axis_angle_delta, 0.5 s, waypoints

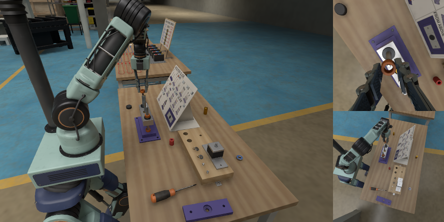R 320 390 238, 0 0 -100, 96 -27 0, 28. Base. Camera 194 -592 699, 22 82 -53, 96 -26 0

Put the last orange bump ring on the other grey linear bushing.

position: 0.0 0.0 -4.8; rotation: -0.94 0.11 0.32 0.3; gripper: 1.5
base: 0.0 0.0 0.0
